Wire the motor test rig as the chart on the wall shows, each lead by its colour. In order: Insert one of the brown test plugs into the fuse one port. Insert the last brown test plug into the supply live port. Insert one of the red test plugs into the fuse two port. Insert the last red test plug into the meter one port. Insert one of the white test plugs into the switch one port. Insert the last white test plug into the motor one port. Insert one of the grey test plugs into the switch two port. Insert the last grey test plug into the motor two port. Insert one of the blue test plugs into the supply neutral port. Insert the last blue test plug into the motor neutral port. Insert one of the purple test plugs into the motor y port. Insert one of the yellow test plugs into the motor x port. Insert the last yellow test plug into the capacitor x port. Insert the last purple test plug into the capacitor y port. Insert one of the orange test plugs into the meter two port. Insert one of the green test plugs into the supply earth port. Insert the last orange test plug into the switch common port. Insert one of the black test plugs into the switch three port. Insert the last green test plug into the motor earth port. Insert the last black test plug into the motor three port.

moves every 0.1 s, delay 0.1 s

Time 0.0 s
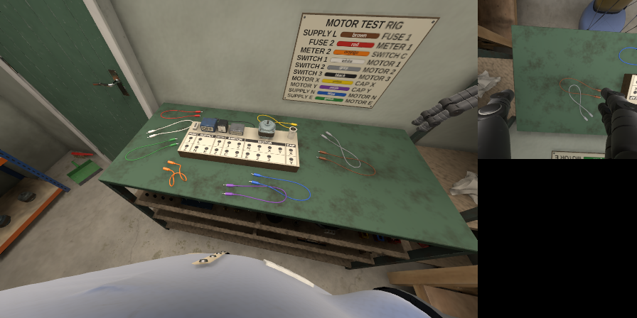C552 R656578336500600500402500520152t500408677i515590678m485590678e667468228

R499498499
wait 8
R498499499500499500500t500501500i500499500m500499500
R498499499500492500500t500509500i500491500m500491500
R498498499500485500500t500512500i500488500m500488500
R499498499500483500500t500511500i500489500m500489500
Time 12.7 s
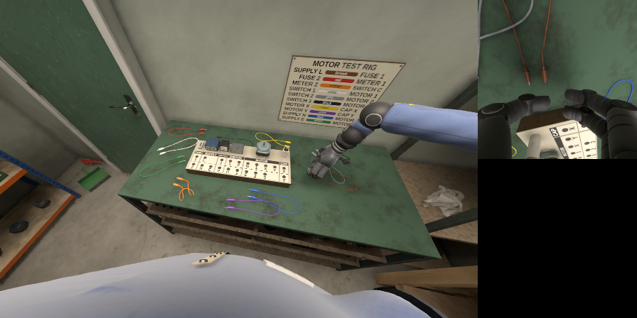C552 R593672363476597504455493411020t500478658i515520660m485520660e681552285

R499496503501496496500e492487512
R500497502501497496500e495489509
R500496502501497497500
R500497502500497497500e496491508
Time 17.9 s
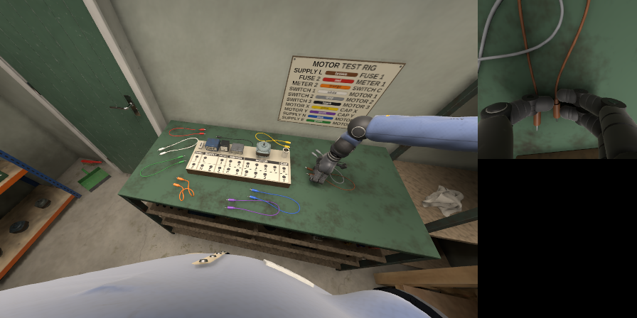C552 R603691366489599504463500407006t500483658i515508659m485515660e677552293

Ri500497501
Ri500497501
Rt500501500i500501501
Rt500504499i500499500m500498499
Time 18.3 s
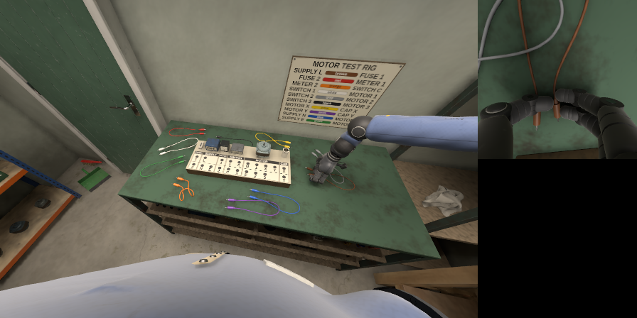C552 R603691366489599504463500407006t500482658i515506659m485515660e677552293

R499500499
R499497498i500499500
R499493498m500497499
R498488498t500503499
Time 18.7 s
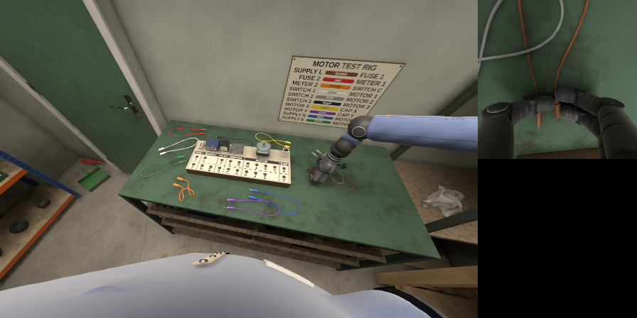C552 R603690366489599504463500407004t500484658i515507659m485515660e677551292

R498483499500502500500e501491497
R499476503500510498500
R501470506498518496500m500497499
R502465509497522496500t500503499i500497499
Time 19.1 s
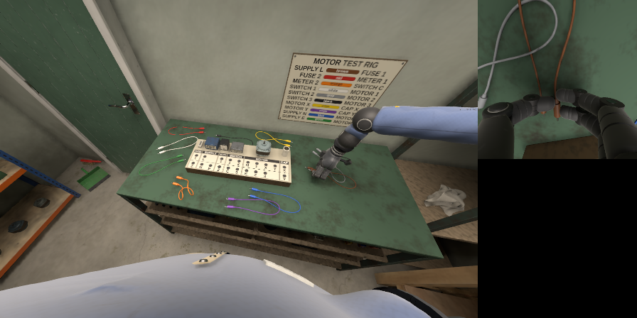C552 R604678367492600505450500414004t500485658i515507659m485515660e677544292

R503462510497524496500t500504498m500496498
R503458509496524496500i500496498m500495498e492479510
R504455509495525496500t500505498i500496498e491476511
R504450510495526496500t500506497m500494497e491477510
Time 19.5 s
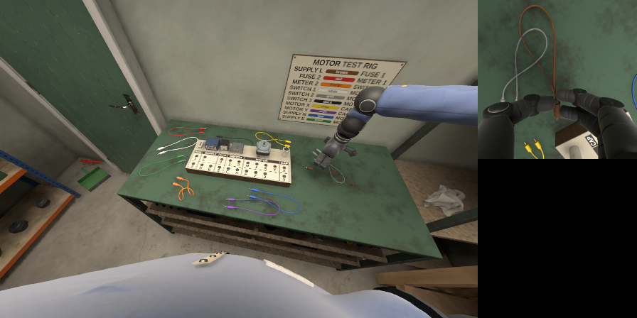C552 R606662371498600502421500439003t500485658i515506660m485514660e674536295

R505449509495526496500i500495498e491477508
R506444509494526497500e490474507
R506444509494526498500e490475506
R506442508494526498500
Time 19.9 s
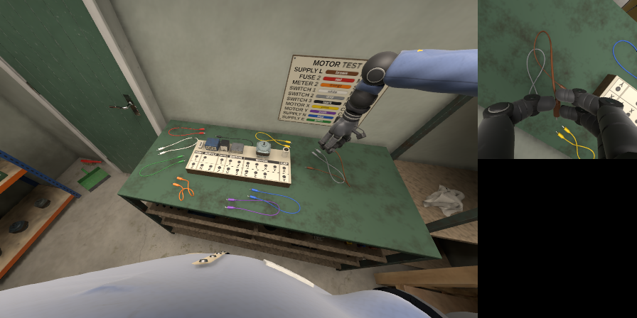C552 R609638375501600494403499475002t500485658i515506660m485514660e671524296

R506442506494526498500e489470504
R507440506494527499500e485457502
R506440505493527500500e481448499
R507437504493527501500e480446495
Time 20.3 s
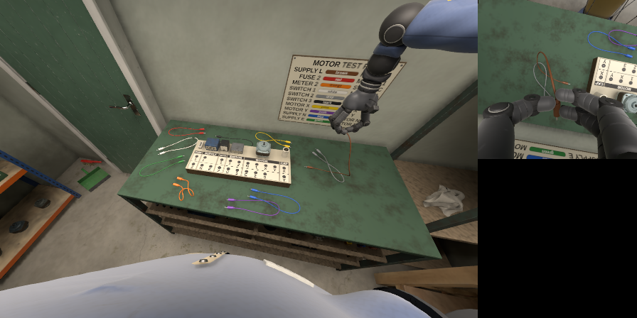C552 R613612378497599486401499516002t500485658i515506660m485514660e665506296

R507439503494527501500e480450493
R507440502494527501500e481454491
R507440501494526502500e481458490
R506441499495526503500e483462487
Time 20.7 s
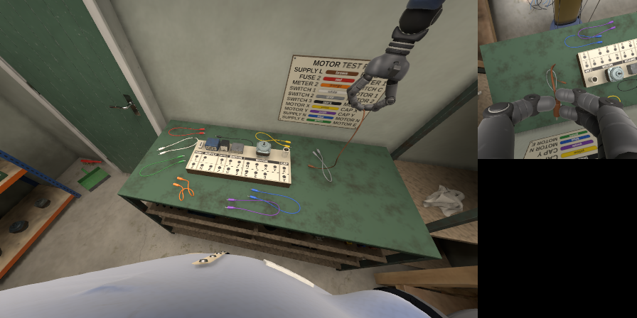C552 R616585379487597481417499555002t500485658i515506660m485514660e658485290

R505444498496526503500e485466485
R505445497496526503500e487470485
R504447497496526504500e489474484
R503451496496525504500t500506497e490475481
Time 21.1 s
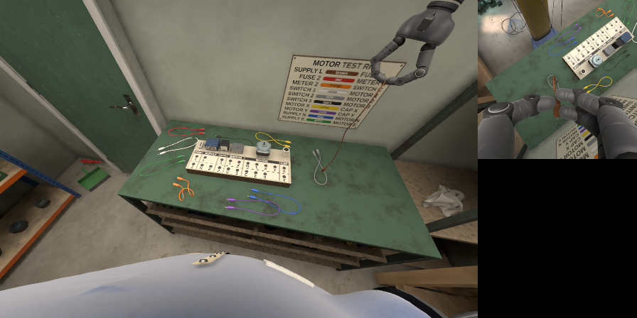C552 R619561378474595484446499584002t500485658i515506660m485514660e653470281

R502453495497525504500e491475477
R501457494498524505500i500495497e500484474
R501460493499523505500e507493473
R501464492499523504500e515502472
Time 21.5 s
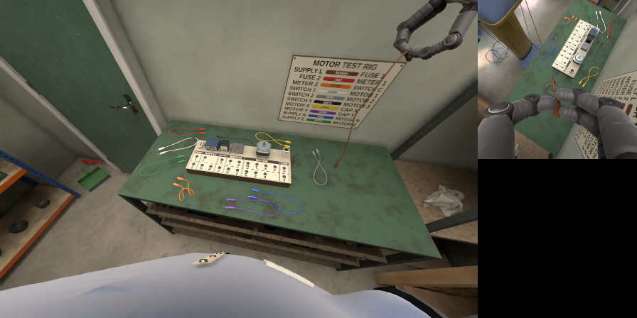C552 R620542376462592493481500598002t500486658i515506660m485514660e653462268

R499470491499521504500e521511475
R499482494500513503500e516511486
R498494498500505501500e506506497
Rt500504498i500496498m500495498e500502502
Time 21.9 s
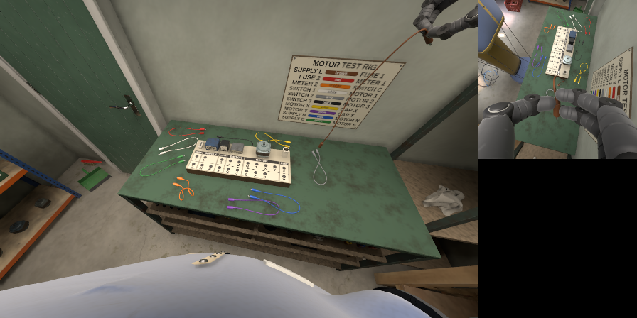C552 R620534375458591501503500600002t500486658i515506660m485514660e658465261

Rt500503499i500498499m500497499
hold
hold
R499498497i500497498
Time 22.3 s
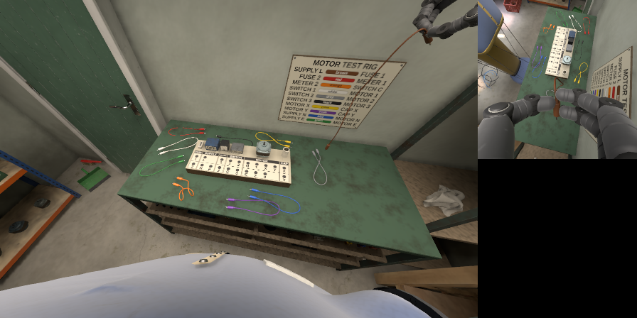C552 R620533375458591501502500600003t500485659i515507661m485514660e658465260

R499499497
hold
hold
hold
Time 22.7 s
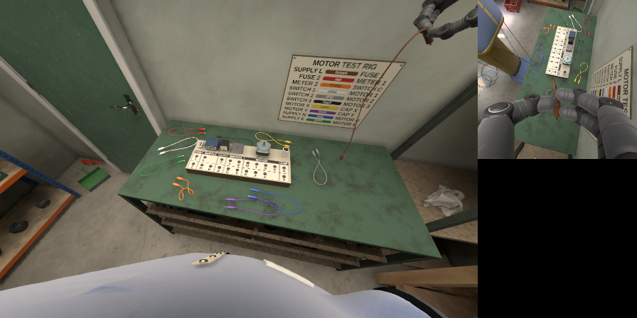C552 R620534374458591501502500600003t500485659i515507661m485514660e658465260

hold
hold
hold
hold
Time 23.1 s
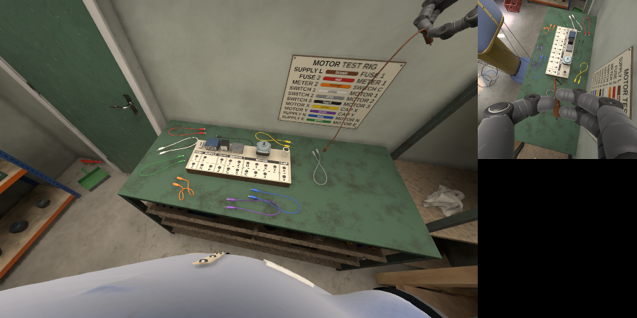C552 R620534374458591501502500600003t500485659i515507661m485514660e659465260

hold
hold
hold
hold
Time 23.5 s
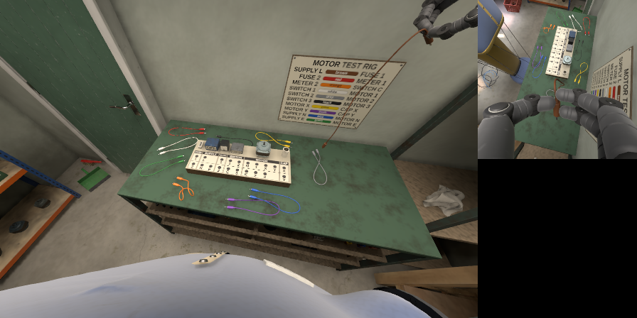C552 R620534374458591501502500600003t500485659i515507661m485514660e658465260

hold
hold
hold
hold
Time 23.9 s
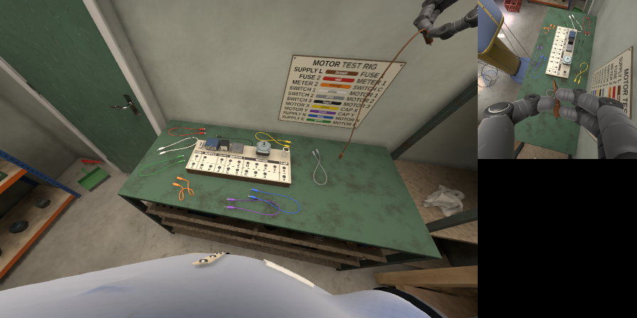C552 R620534374458591501502500600003t500485659i515507661m485514660e658465260

hold
hold
hold
hold
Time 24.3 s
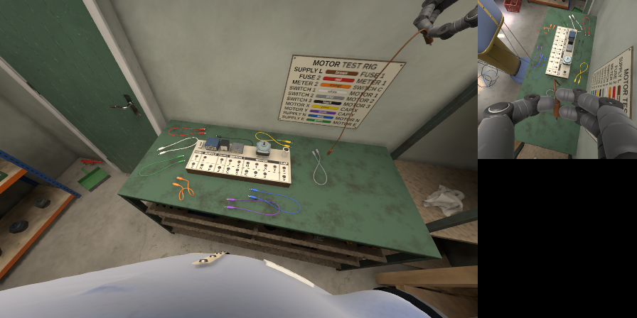C552 R620534374458591501502500600003t500485659i515507661m485514660e658465260

hold
hold
hold
hold
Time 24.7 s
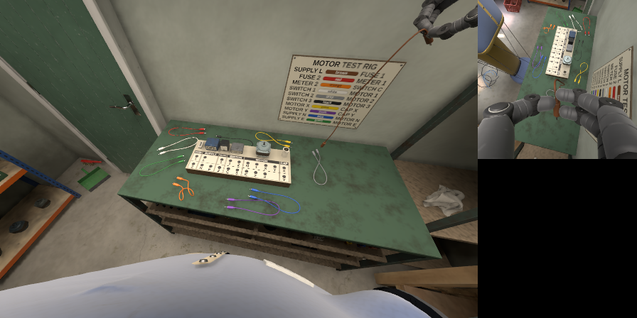C552 R620534374458591501502500600003t500485659i515507661m485514660e658465260

B500501500
B500505502
B500514505
B501523508
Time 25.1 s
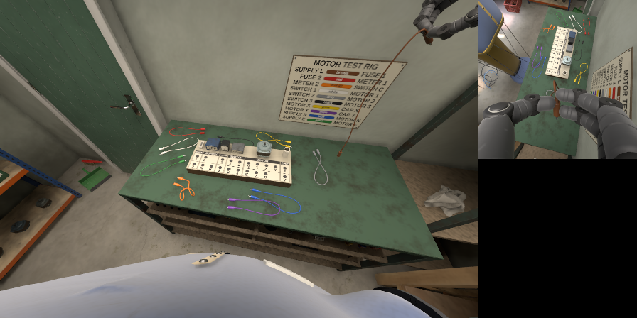C552 R620534374458591501502500600003t500485659i515506661m485514660e658465260

B501532511
B501540513
B501548516
B501553518
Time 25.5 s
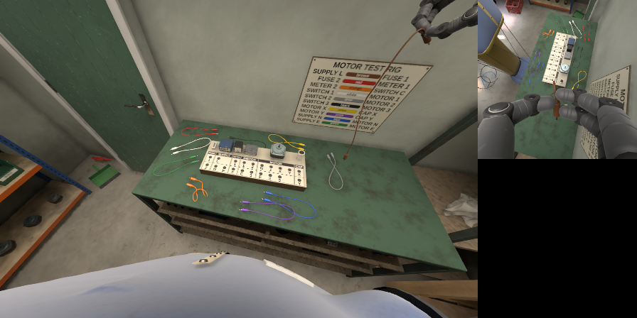C552 R619533375458591501502500600003t500485659i515506661m485514660e657465260

B501558520
B501563522
B501566523
B501567523
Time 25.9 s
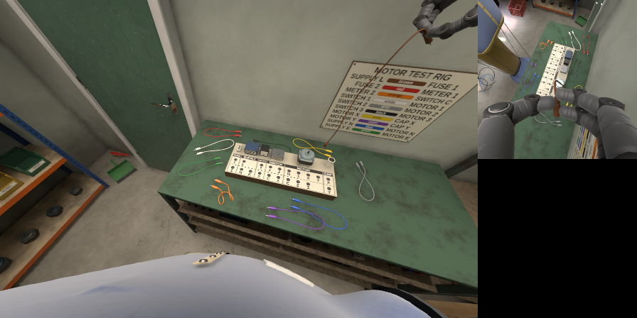C552 R620534374458591501502500600003t500485659i515506661m485514660e658465260

B501568523
B501567523
B501565522
B501562521
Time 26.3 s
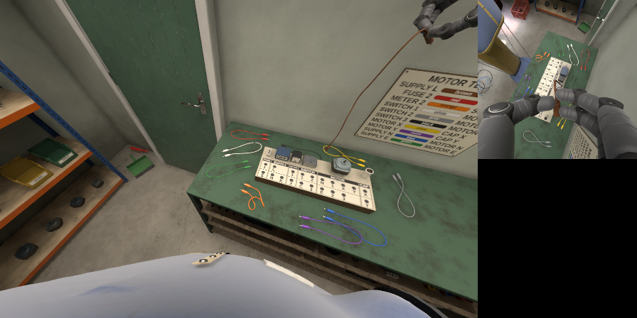C552 R620534374458591501502500600003t500485659i515506661m485514660e659465259

B501556520
B501549518
B501543515
R501499498500500501500 B501536512
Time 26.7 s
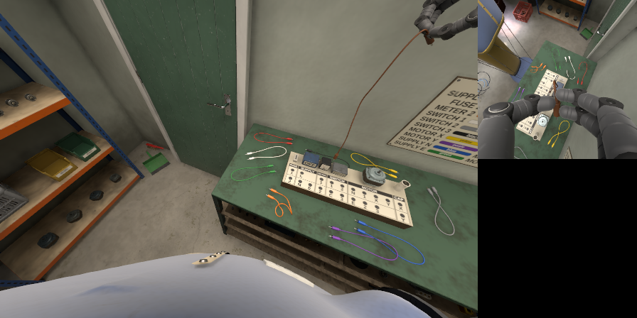C552 R621534374458591501502500600003t500485659i515506661m485514660e660465259

R499498498 B500528509
B500518506
B500509503
hold
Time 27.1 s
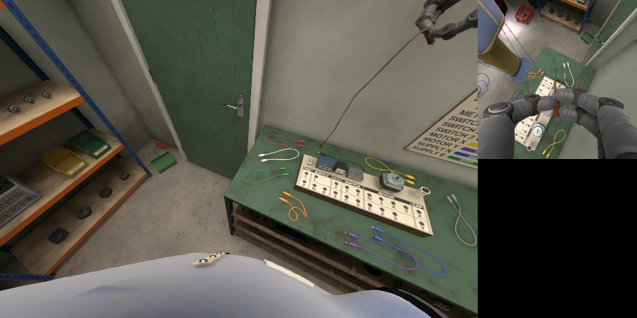C552 R621533374458591501502500600003t500485659i515506661m485514660e660465259

hold
hold
hold
R495498500
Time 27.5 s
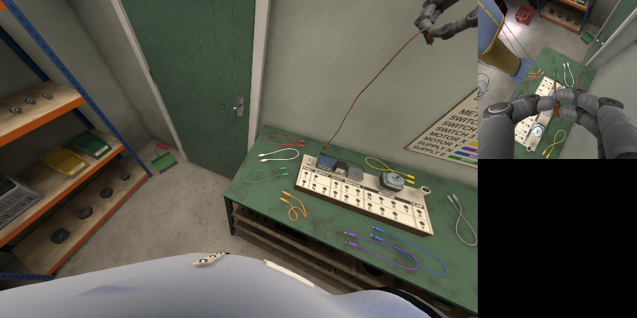C552 R620534374457590501502500600003t500485659i515506661m485514660e658465260

R497498499
hold
hold
R495499497500500503500
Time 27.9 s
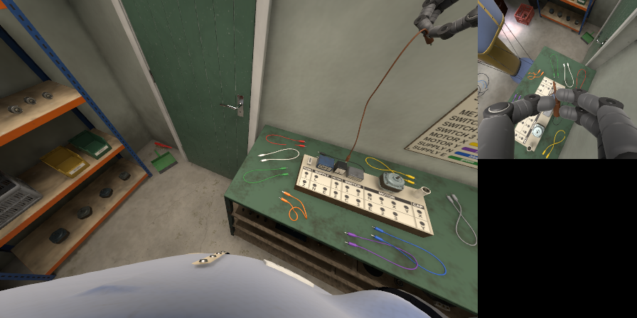C552 R620533374457590501502500600003t500485659i515506661m485514660e659465260

R489499496500500506500
R484499494500501507500
R479499493500501509500
R472499490500501510500m500496498
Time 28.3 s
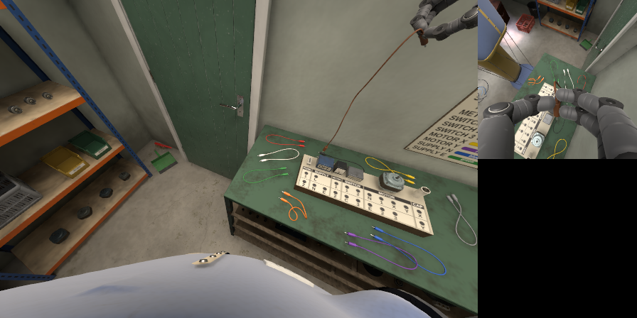C552 R614534372448585501503501600003t500485659i515506661m485514660e665473257

R466500489500500511500t500504498i500496498
R459503487500500512500t500505497m500495498e527539491
R453508485500501513500i500495497e528545491
R448517482500501513500t500506497m500494498e530555491
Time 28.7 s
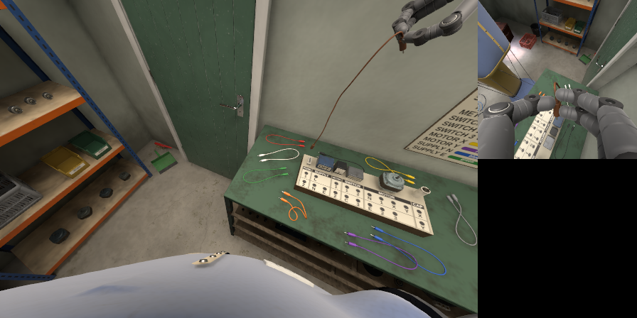C552 R596536367435576501503501600002t500485659i515506661m485514660e676488254

R443528480500501514500t500507496m500494497e530561491
R441536481500501514500i500495497e526559493
R440541481500501514500e520554496
R440546481500501515500e516552498
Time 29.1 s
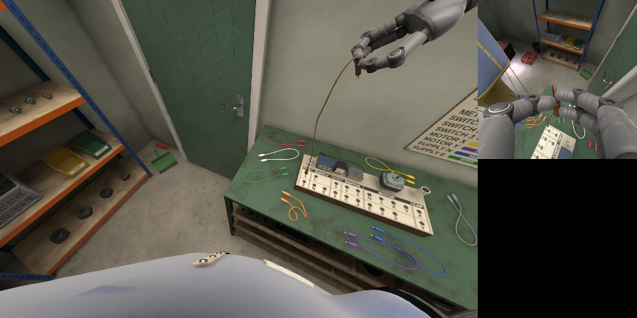C552 R570551360422563501504503600002t500486659i515506660m485514661e686511253

R442547482500501515500e513546500
R449548485500501515500
R458548488500501515500
R470549490500504514500e507541499
